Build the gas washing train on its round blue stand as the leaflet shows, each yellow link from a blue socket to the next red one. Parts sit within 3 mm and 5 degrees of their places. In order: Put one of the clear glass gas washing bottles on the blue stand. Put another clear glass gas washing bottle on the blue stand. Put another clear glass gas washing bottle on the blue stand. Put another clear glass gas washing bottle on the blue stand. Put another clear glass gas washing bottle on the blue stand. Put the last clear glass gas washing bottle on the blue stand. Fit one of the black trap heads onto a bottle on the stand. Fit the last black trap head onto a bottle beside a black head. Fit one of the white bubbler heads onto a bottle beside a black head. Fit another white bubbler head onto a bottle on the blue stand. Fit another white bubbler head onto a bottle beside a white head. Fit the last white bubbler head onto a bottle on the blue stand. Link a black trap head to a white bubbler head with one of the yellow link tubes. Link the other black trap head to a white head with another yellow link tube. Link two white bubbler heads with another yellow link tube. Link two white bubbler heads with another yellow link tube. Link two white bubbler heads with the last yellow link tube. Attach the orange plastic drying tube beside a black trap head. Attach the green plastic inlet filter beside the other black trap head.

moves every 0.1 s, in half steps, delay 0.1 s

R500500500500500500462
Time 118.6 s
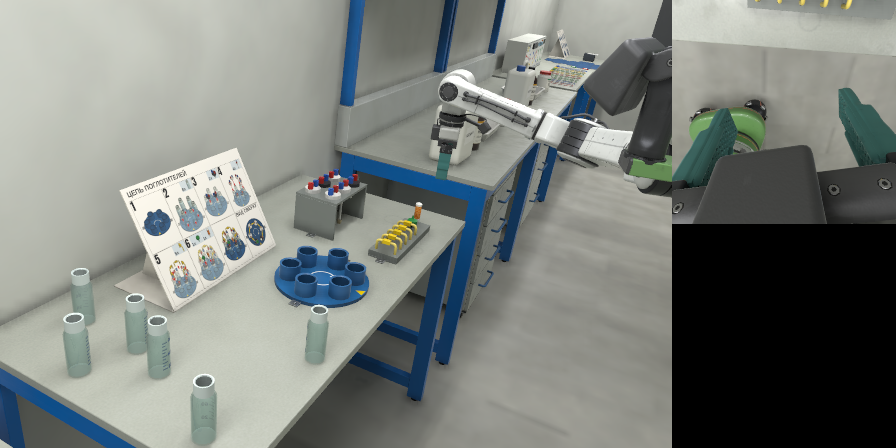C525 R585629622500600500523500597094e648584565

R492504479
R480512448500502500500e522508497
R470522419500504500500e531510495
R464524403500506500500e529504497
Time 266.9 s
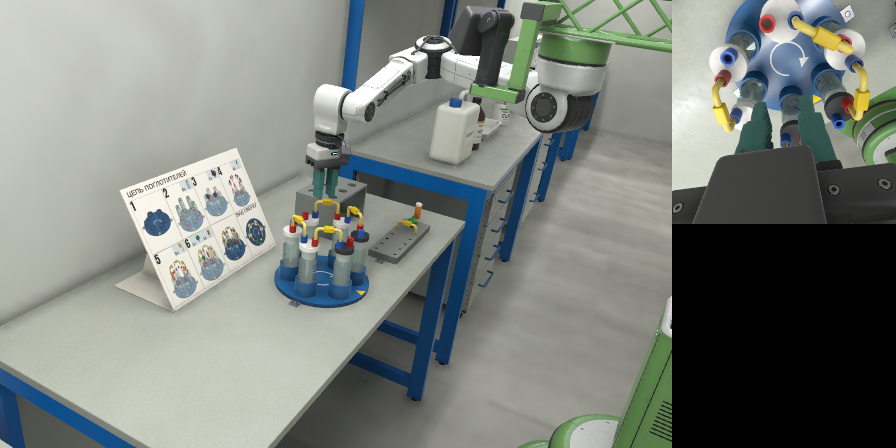C525 R508639588500600500580500560027e571557642

R578506580502488499500e586492552
R576514581502488499500e591494549
R575518579500486500500e590496542
R575524579499486498500e592502538
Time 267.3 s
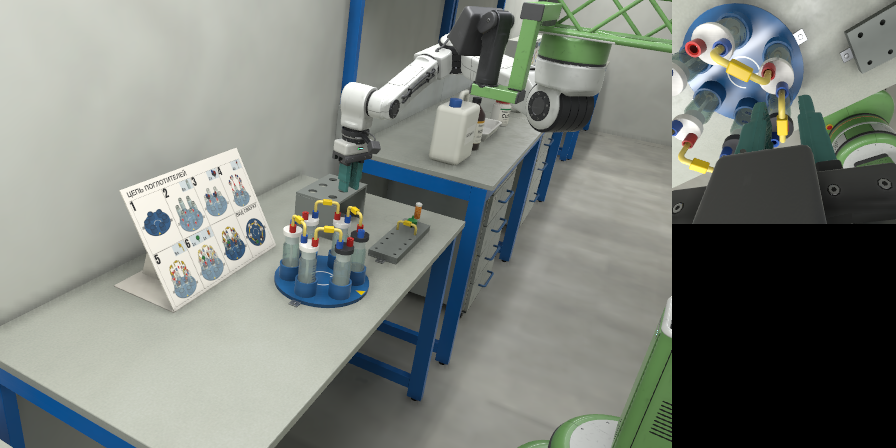C525 R522640602499600500575500566027e589555654

R576528576499486498500e591506532
R573536576500486500500e589508526
R572540574500486500500e585508521
R571544573502488499500
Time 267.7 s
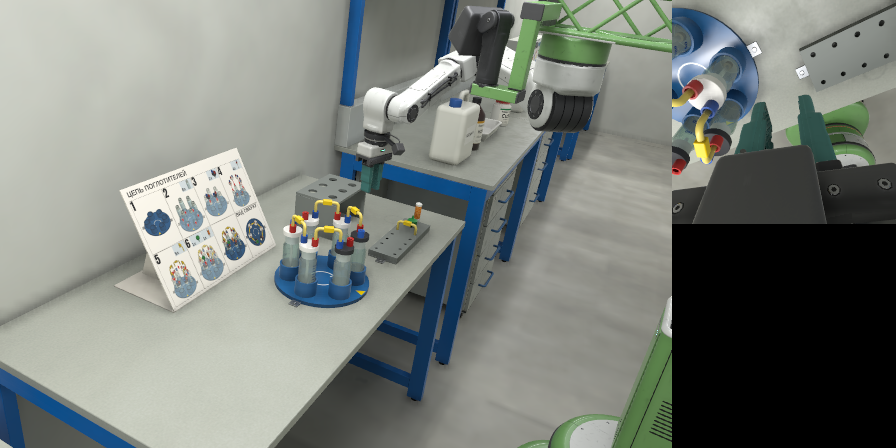C525 R539646621500600500567501574027e609555661

R568546572502488499500
R567552571500486500500
R567556571500486500500e572516505
R567558568500488500500
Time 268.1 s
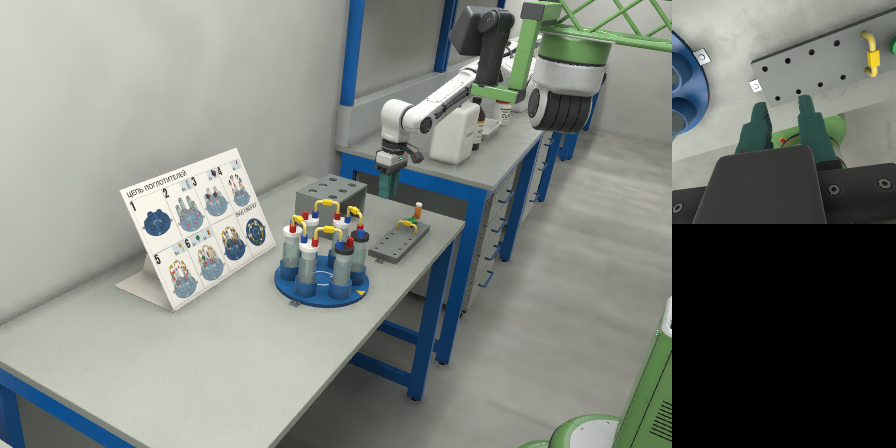C525 R553656636500600500559500580027e625559664

R563560566500488500500
R560564565500488500500
R558566562500488500500e543526499
R547564550502490499500
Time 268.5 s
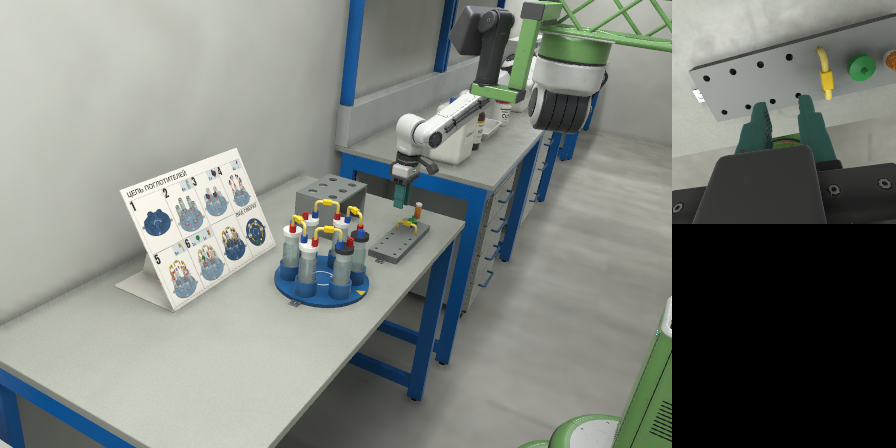C525 R566669650500600499552501585027e638565664

R534556535503494500500e528544495
R517534517e519536496
R506512505500498500500e510518498
R500500500e500504500
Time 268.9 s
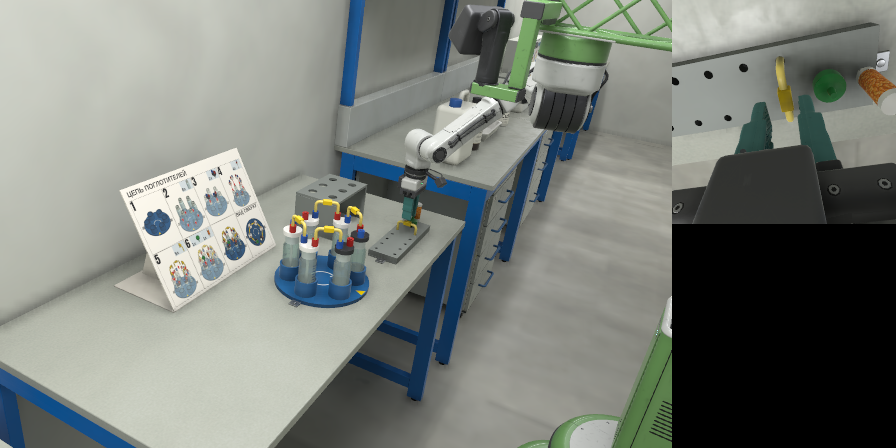C525 R574680658500600500548500588027e644572663

hold
hold
R498522501
R498542501500500500481e499546496
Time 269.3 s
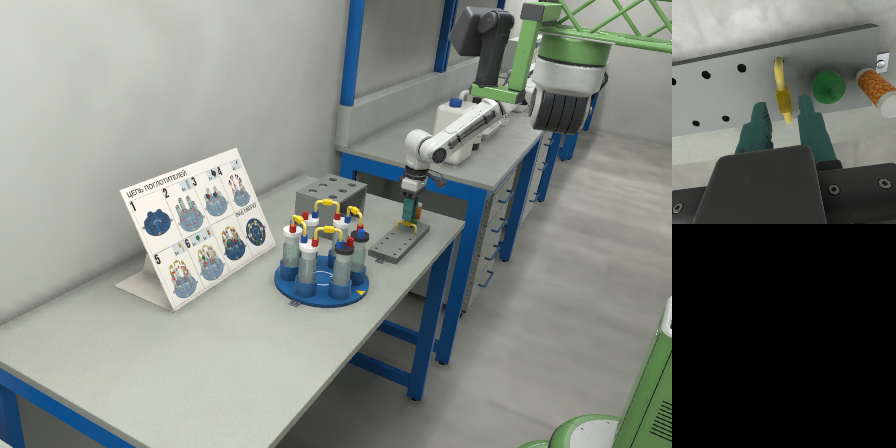C525 R574680658500600500547500588027e644572663

R499542498e504544495
R500524500
hold
R500502500
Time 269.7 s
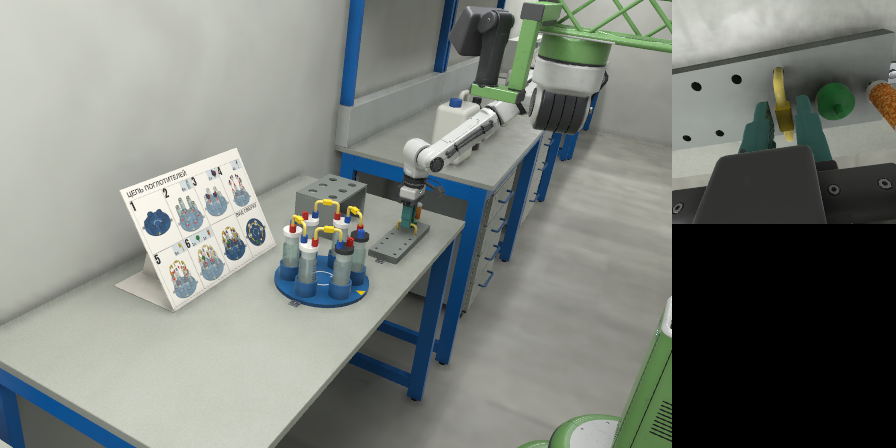C525 R573688658500600500547500588018e644579663

hold
hold
R500500500500500500496
hold
R500502500
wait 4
R502478499
R499454498
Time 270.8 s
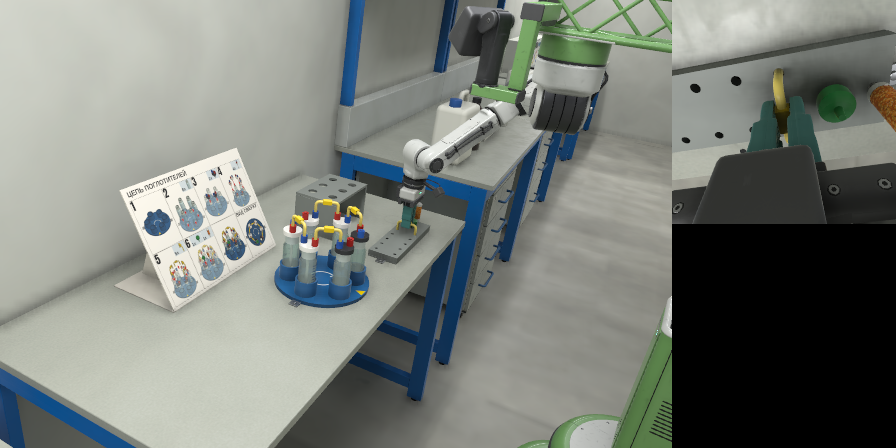C525 R573688658500600500547500588012e643580663

R491426494500494500500
R476414487500488500500
R453416472500478500500e464438508
R432426459500468500500
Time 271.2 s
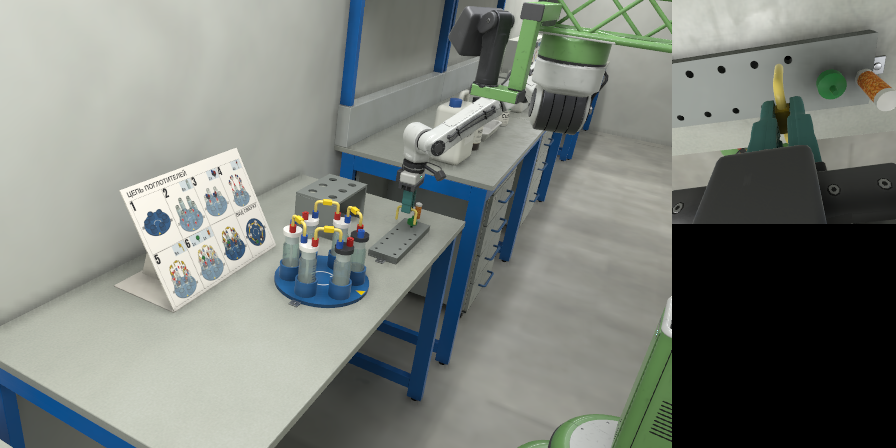C525 R571675657500600500543500590012e644571663

R421436453500462500500
R418442450500460500500e418460501
R416446449500458500500
R414448448500458500500
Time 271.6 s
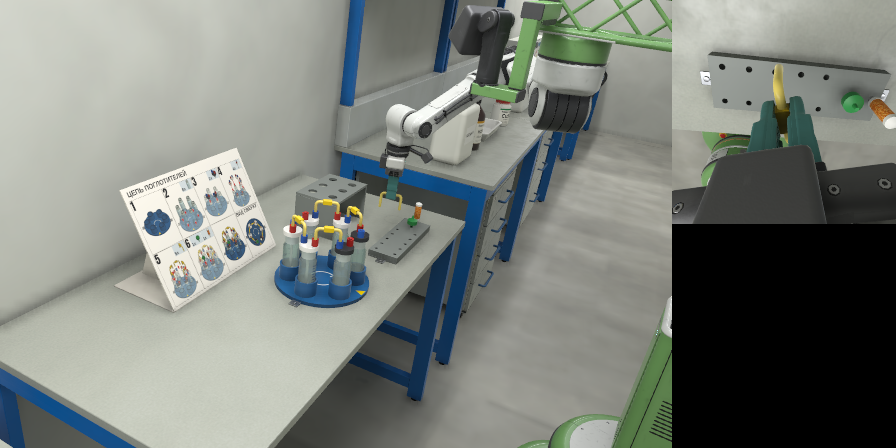C525 R554659646500600500516500599012e630561664

R413450446499460498500
R415448445500460500500
R415448445500458500500e417474480
R417450444498458501500e420474476
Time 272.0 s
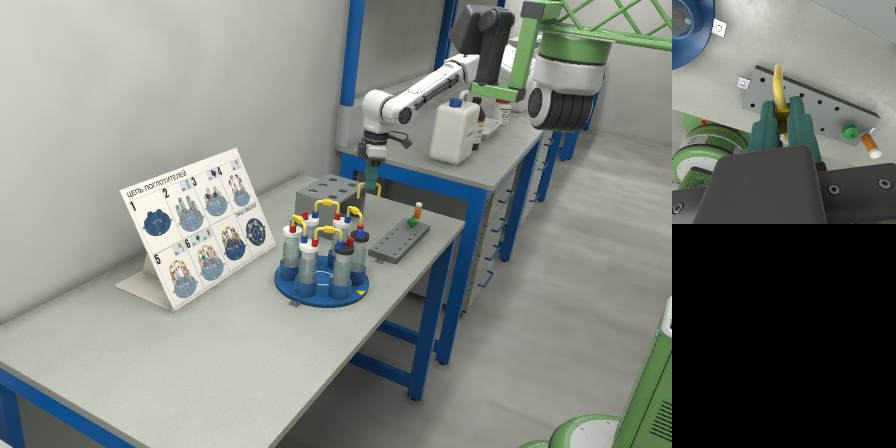C525 R536649635500600500486500599012e613556662

R415450442500460500500e420482473
R417450441500460500500e419484469
R419454437500458500500e423488466
R422454435500458500500e425488462
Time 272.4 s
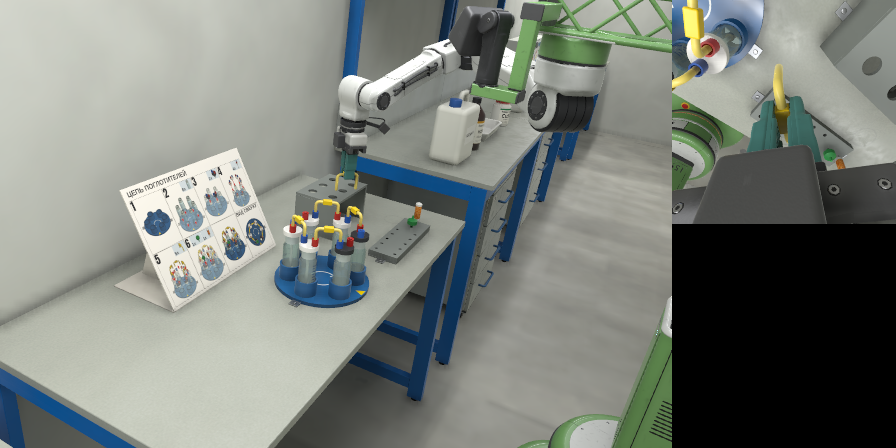C525 R519639623500600500457500590012e596551656

R425456428500460500500e423488456
R429462423501460502500e426492454
R431474416501458502500e426500450
R436492416500458500500e426512447
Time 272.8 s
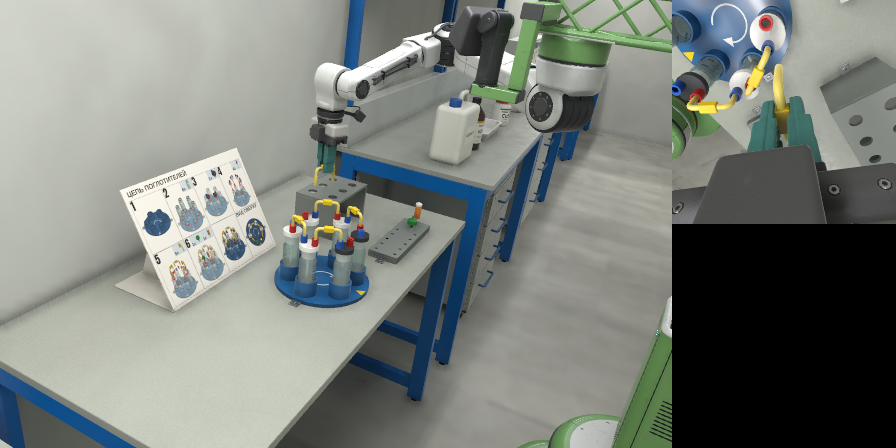C525 R504631607500600500433500574012e580549647

R442526421500460500500e429530447
R452558436500464500500e442546455
R471574459498472501500e459552470
R487568482500482503500
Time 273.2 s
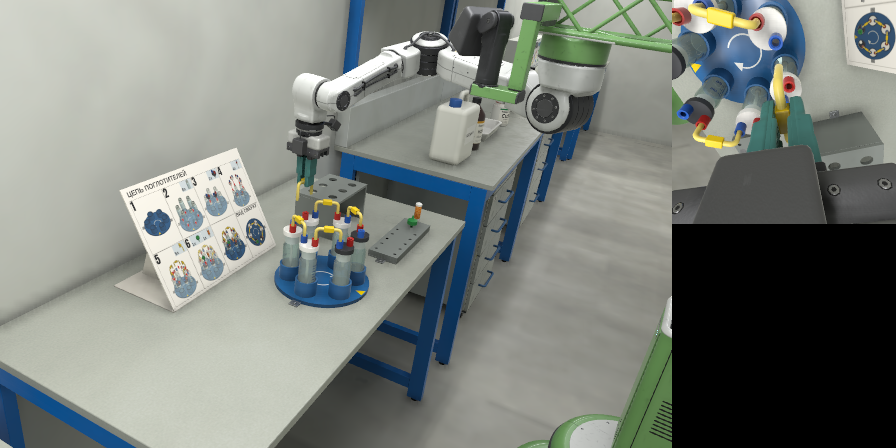C525 R494636593501600500416500555012e565555636

R497542495501490502500
R500516500
R500502500500500500500
hold
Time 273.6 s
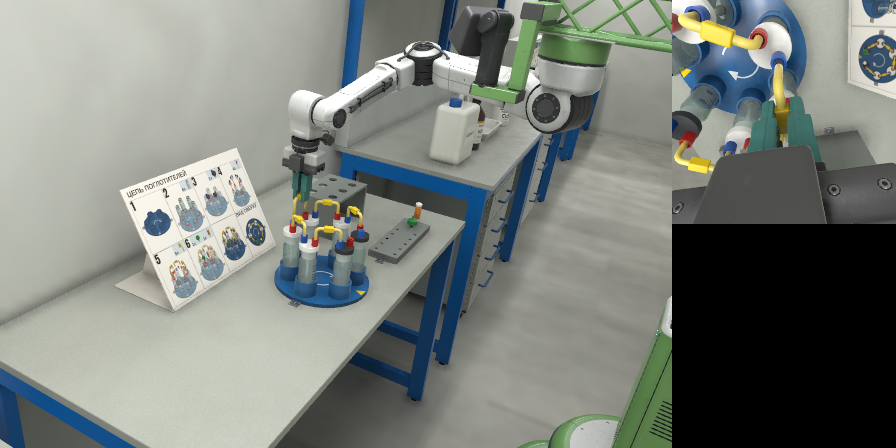C525 R492645591500600501412500547012e562561634

hold
R502500499
R501504502
R501510502
R500512500
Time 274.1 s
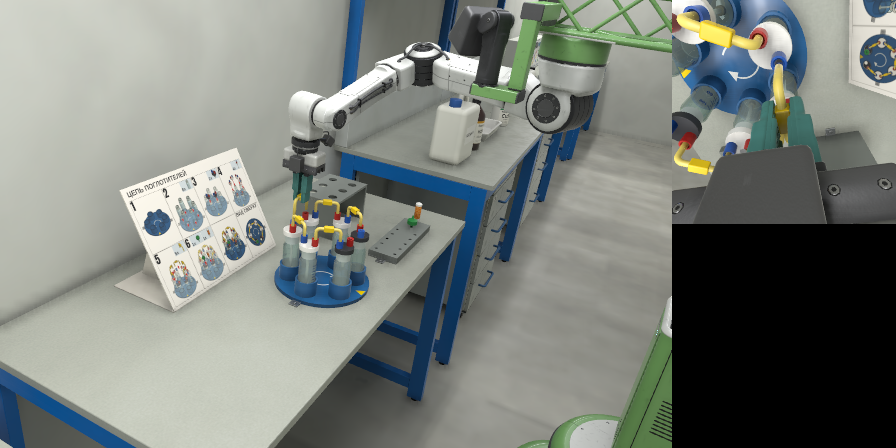C525 R492646591500600500412500547012e562561634

R500512500
R500510500
R500510500
R500512500
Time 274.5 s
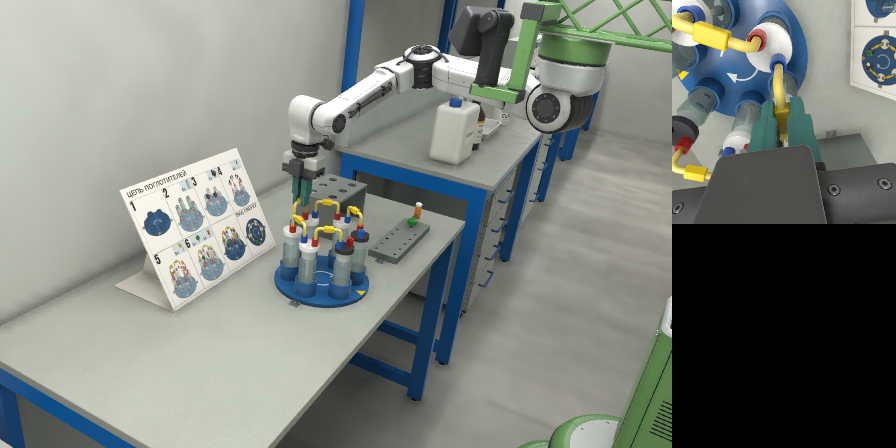C525 R492648591500600500412500547012e562563634

R500512500
R500512500
R500510500
R502510499
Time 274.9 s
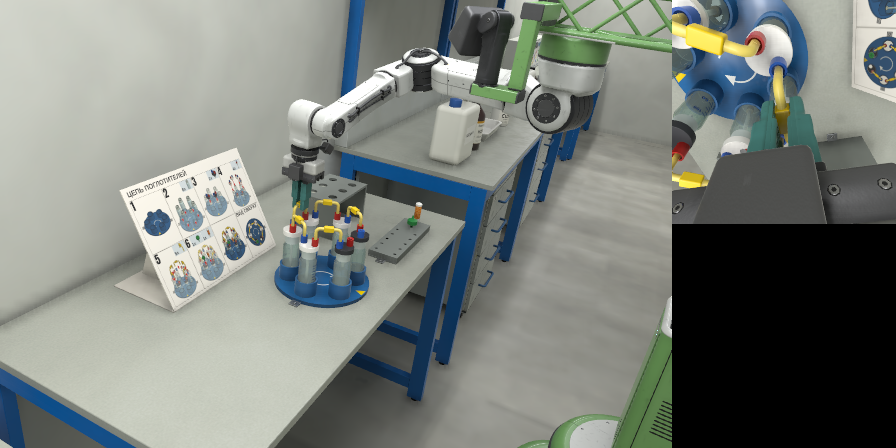C525 R492651591500600500412500547012e562565634

R502510499
hold
R500502500
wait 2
R500502500500500500515
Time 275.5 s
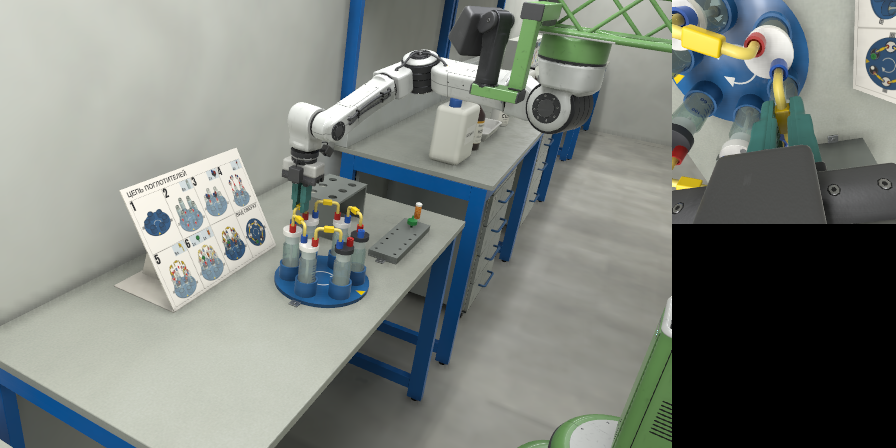C525 R492652591500600500412500547012e562566634

R500500500
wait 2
R502496499
R500490500500500500524
R500466500e505476504
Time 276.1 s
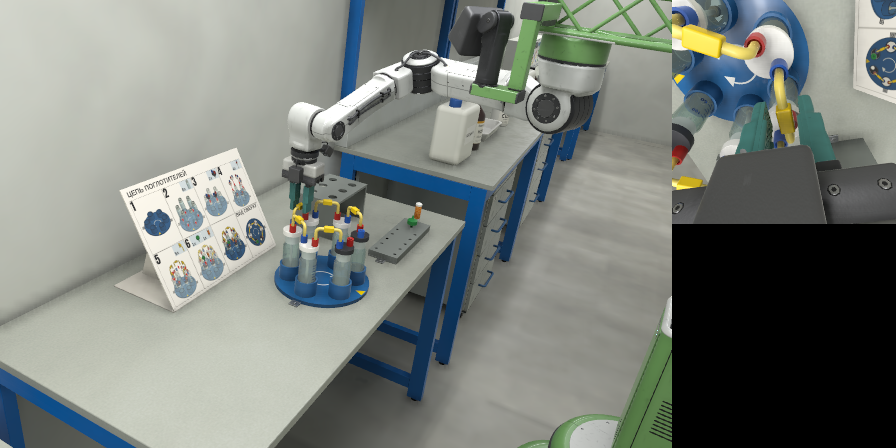C525 R492652591500600500412500547026e562566634

R505444504e510456508
R525436522
R547448543
R565472562
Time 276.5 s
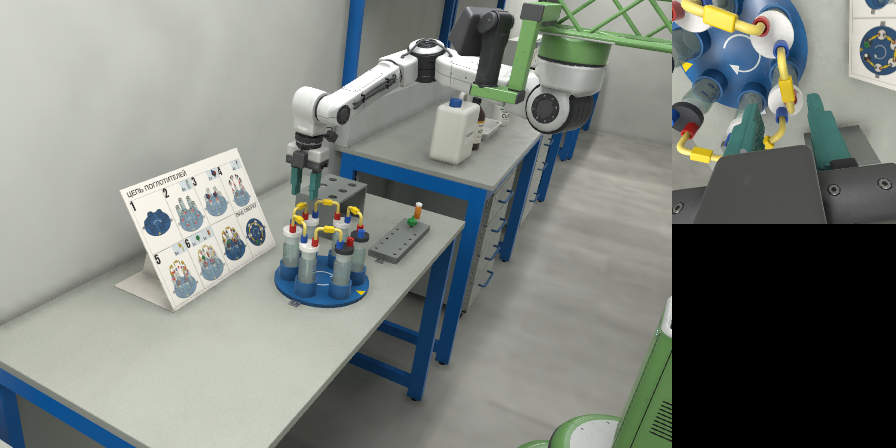C525 R494643593500600500412500547041e564559636

R575498569e576484559
R581516573e582488557
R581522573e584498553
R581526573e585500548
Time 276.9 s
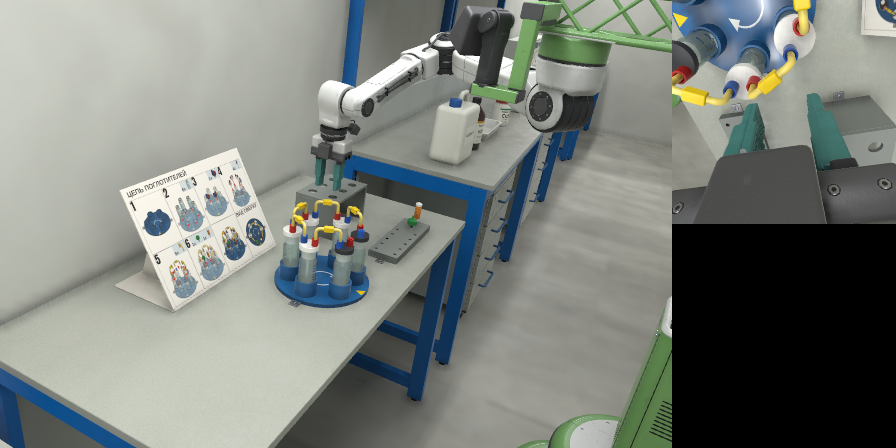C525 R511642608500600500412500547041e579555648

R581528573e583504542
R581526573e588502538
R579528571e583504532
R579526571e588504528
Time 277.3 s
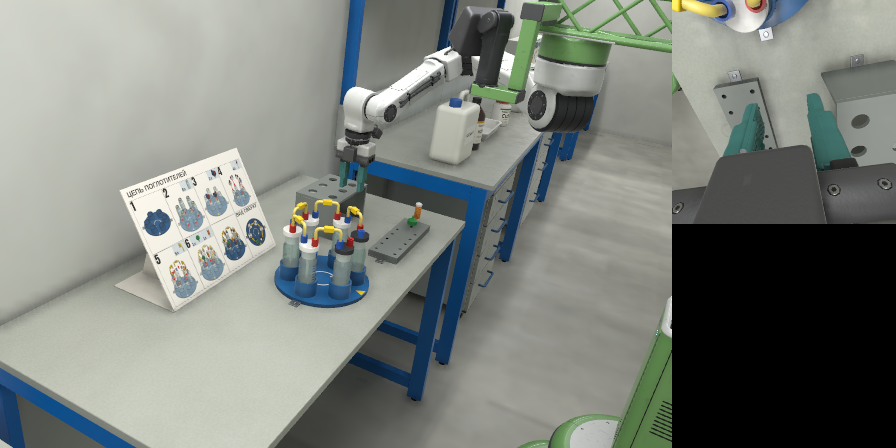C525 R527647624500600500412500547041e597556657

R579526571e587500522
R581526573e589502518
R579526574e585502513
R581526573e585502509
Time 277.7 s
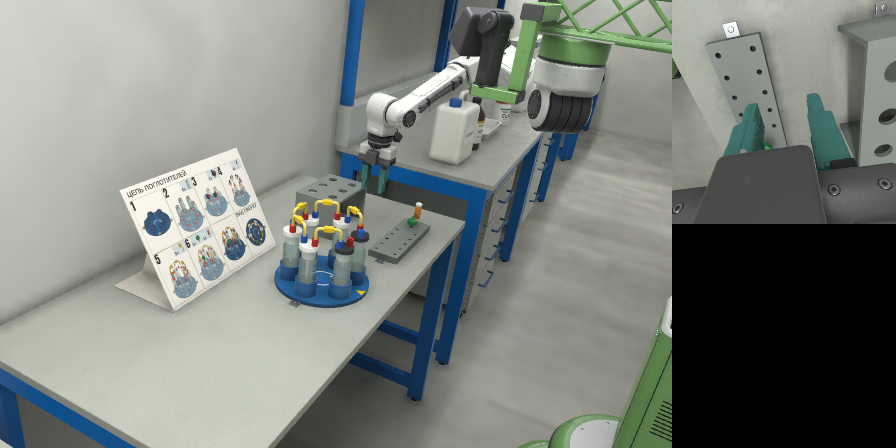C525 R541652637500600500412500547041e615556662

R581526573e584502505
R581526573e582504501
R578526572e575504499
R579528571e568502496
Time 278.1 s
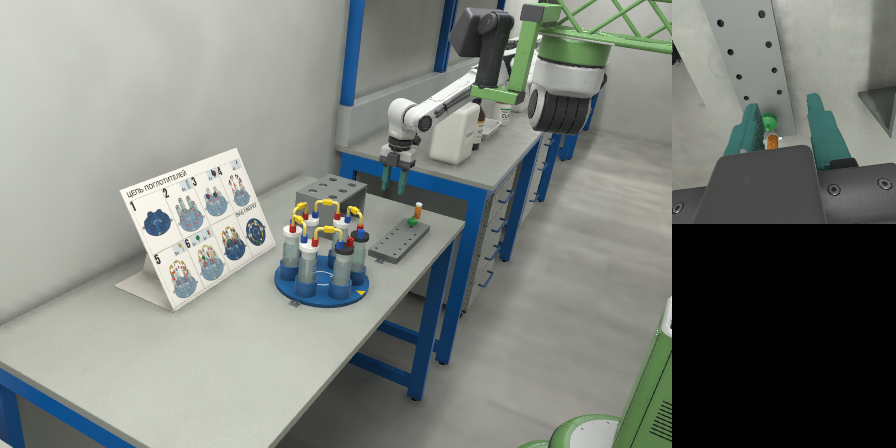C525 R560658655500600500412500547041e632557664

R579528574
R579532571
R575536569
R561540555
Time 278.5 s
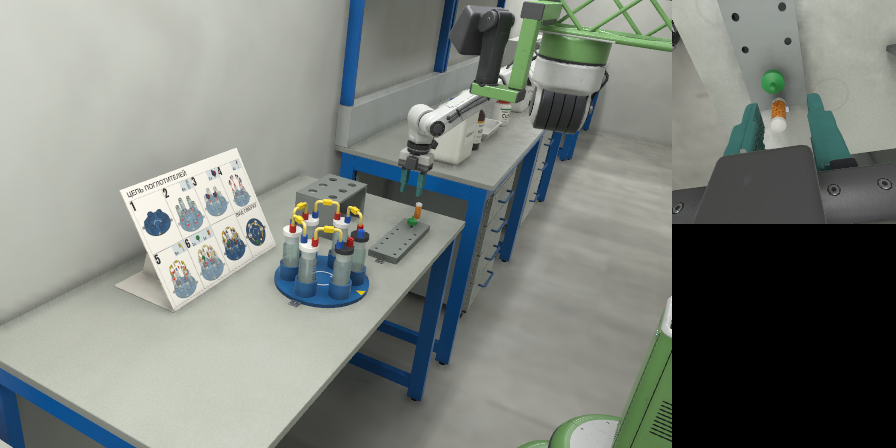C525 R576665670500600500412500547041e646559663

R545542539e524520496
R522528521
hold
hold
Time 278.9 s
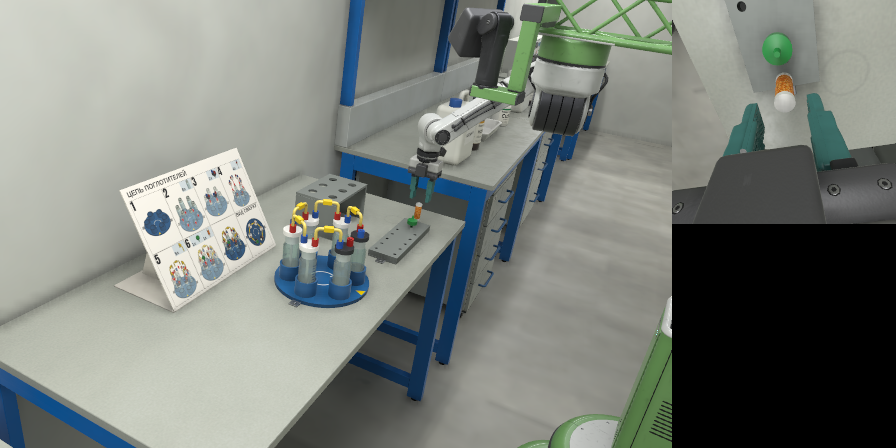C525 R584672677500600500412500547041e652563662

hold
hold
R502528499
R502556499500500500473
R500554500
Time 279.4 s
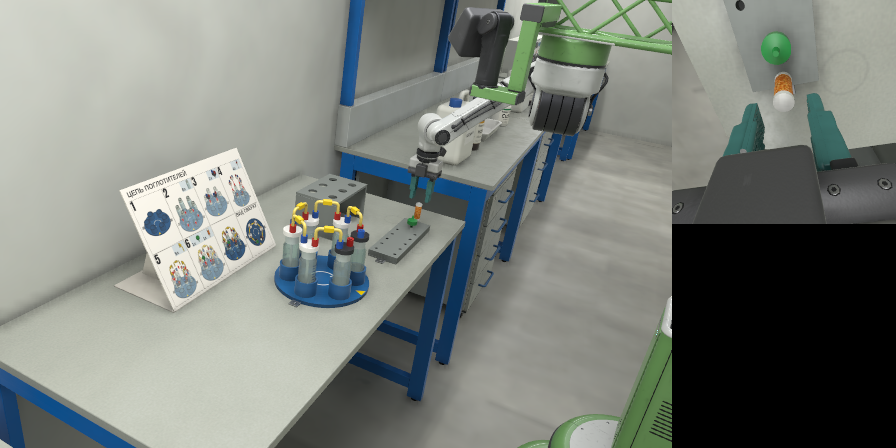C525 R584673677500600500412500547041e652564662

R498528501
R500510500
hold
hold
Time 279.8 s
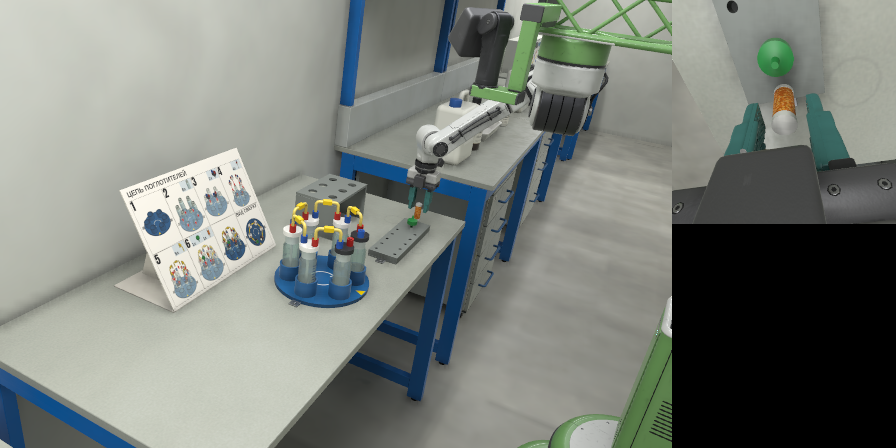C525 R584681677500600500412500547035e651570662

hold
hold
hold
R500498500500500500494
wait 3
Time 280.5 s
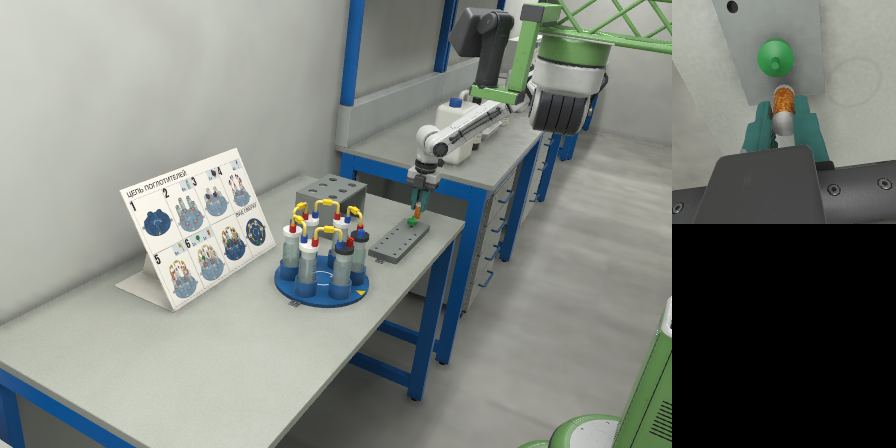C525 R584681677500600500412500547020e651570662

R500476500
R499450498e507456500
R496422491e508438497
R488406479e508426494
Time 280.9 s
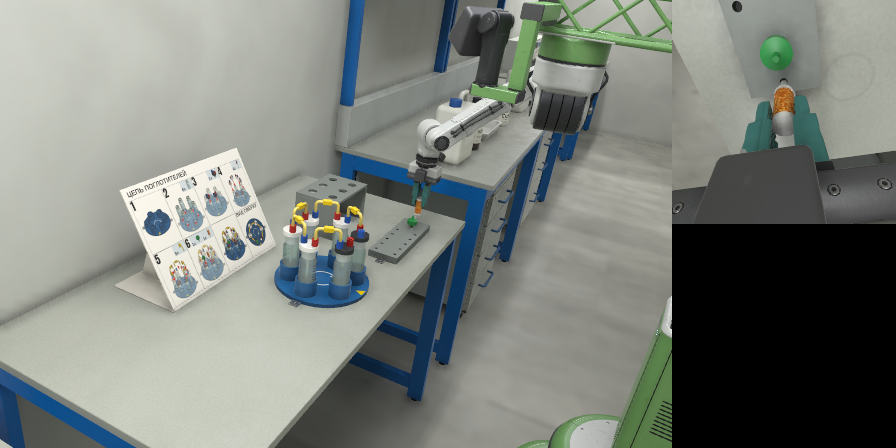C525 R584676677500600500412500547020e651566662

R478410454e501434494
R464420432e488444496
R456438416e476460500
R451446410e467466501
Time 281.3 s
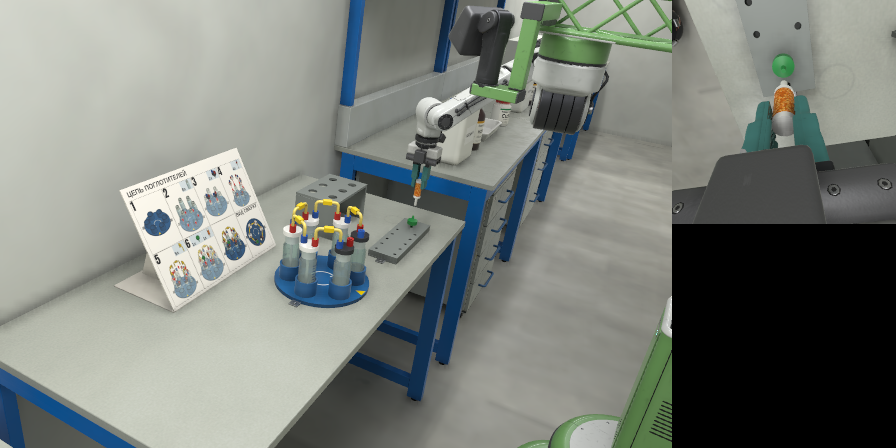C525 R578657666500600501412500547020e651553661

R449452406e461474503
R448458405e452480505
R448458405e445482505
R449458406e438480502
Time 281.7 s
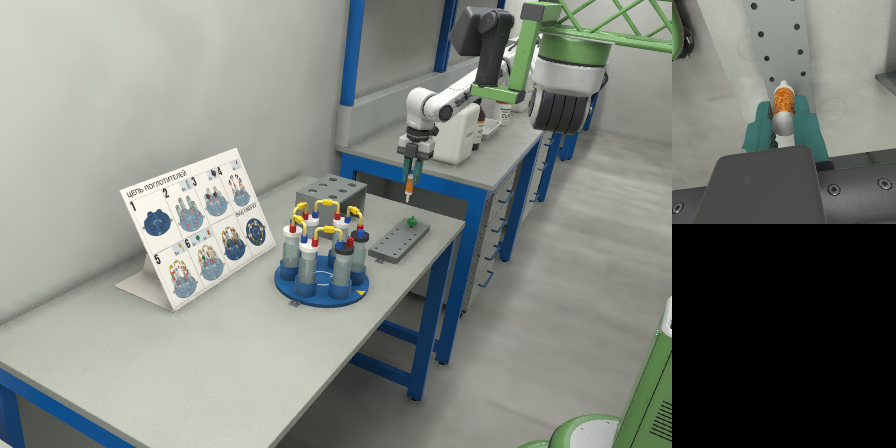C525 R568647647500600500412500547020e643547661

R449458406e431480499
R448458405e427482497
R448458405e423482495
R449458406e417482490
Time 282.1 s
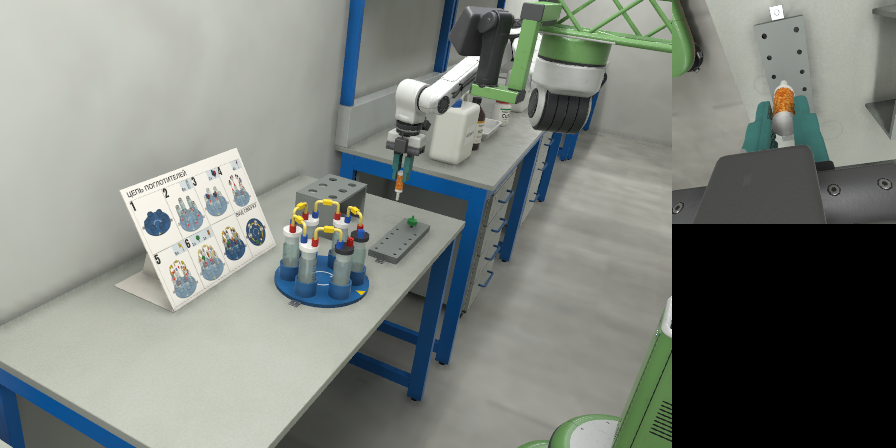C525 R558640630500600500412500547020e629543661

R449456406e414480485
R448458405e413480480
R448458405e410488476
R448458405e413514480
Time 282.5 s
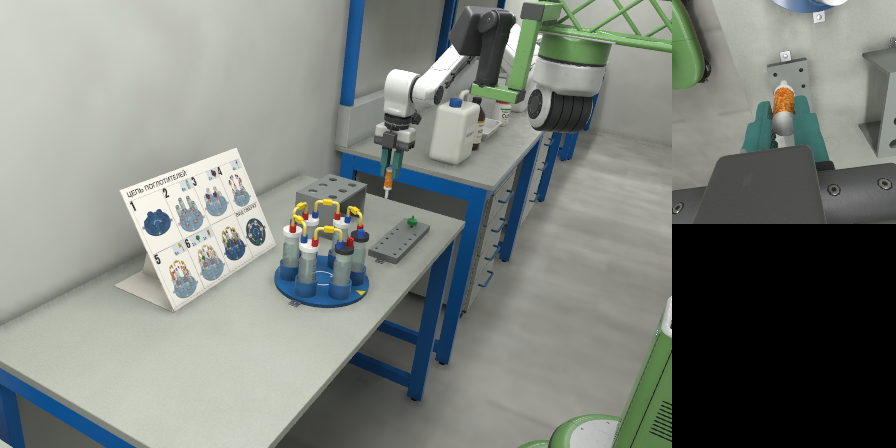C525 R547630607500600500412500547020e611539658

R448466405e410522476
R448482405e403518466
R452514411e404518460
R459546424
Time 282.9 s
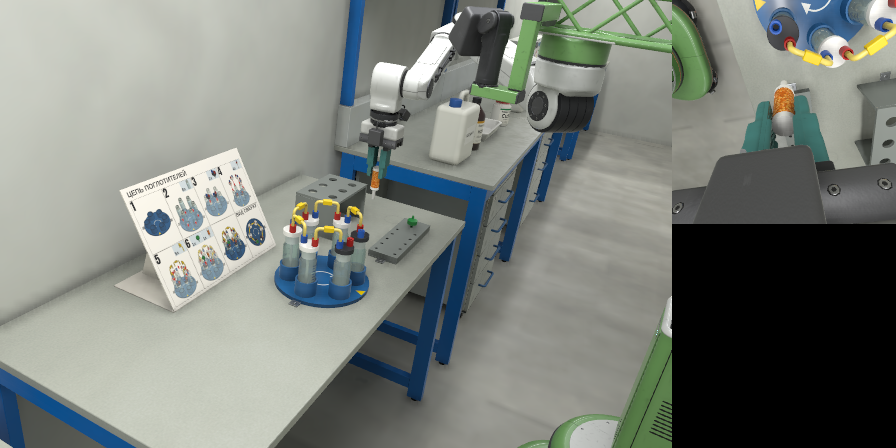C525 R536624587500600500412500547020e592542652

R474568452
R488570476
R497546492
hold
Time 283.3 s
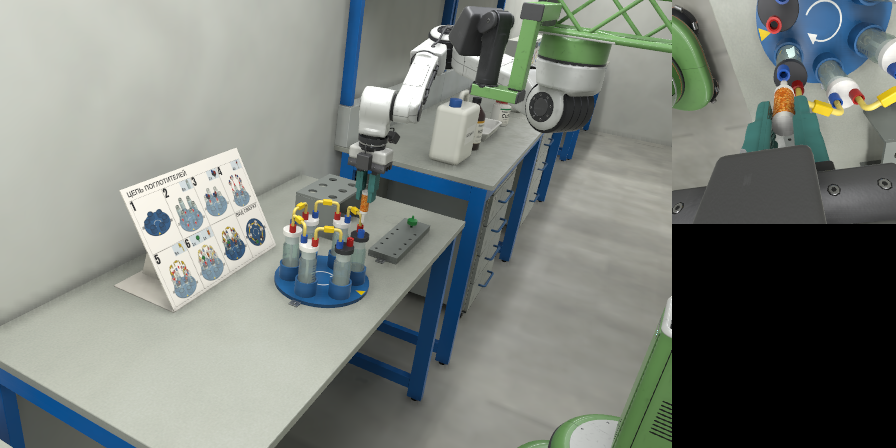C525 R532638579501600500412500547020e578551646

hold
R501498502
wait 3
R500504500
R501508502
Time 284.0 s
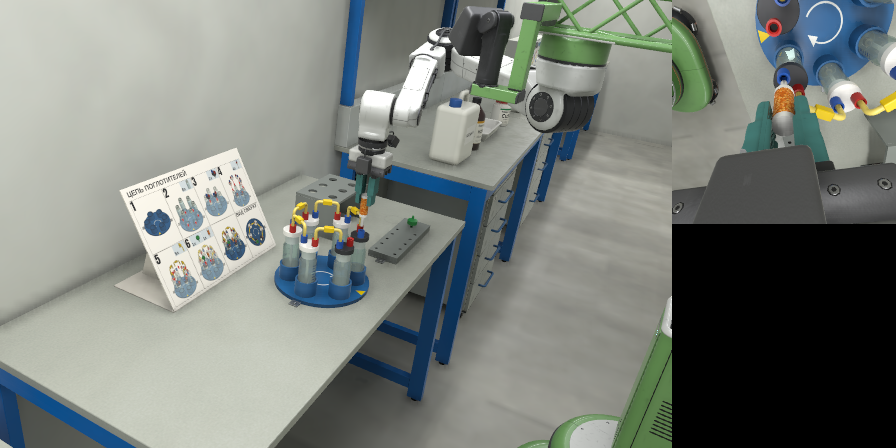C525 R531638578500600500412500547020e577552646

R503512500
R502512499
R500512500
R500510500e497504500
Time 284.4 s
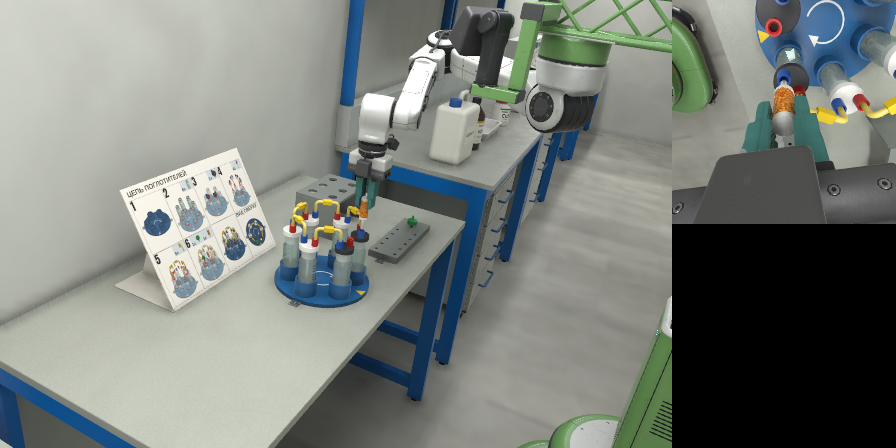C525 R532641579500600500412500547020e577554646

R500510500e497504500
R500512500e497506500
R500512500e499506498
R500510500
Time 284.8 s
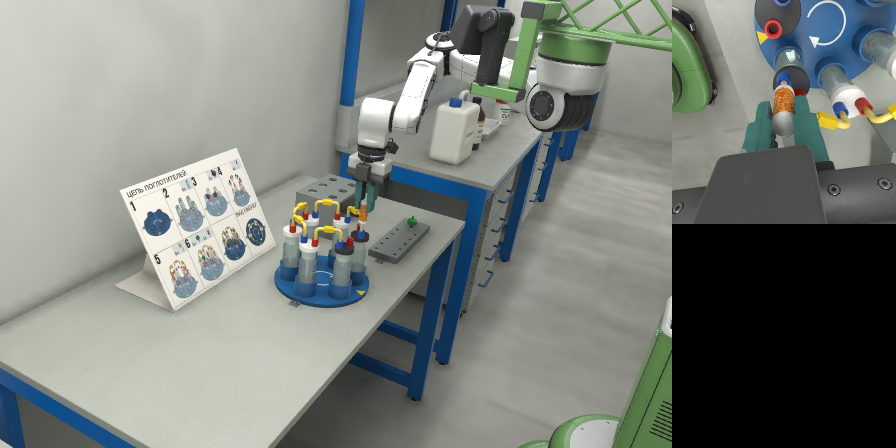C525 R532643579500600500412500547020e577555646

R502510499
R500510500
R500510500
hold
